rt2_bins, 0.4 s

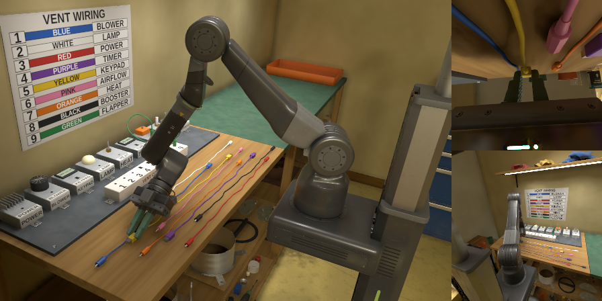R 480 310 27, 2 82 -58, -100 3 0, 15. Base. Camera -54 988 695, 35 -83 -43, -90 -42 7

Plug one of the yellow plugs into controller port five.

0 139 110 173 95 129 128 255 128 128 128
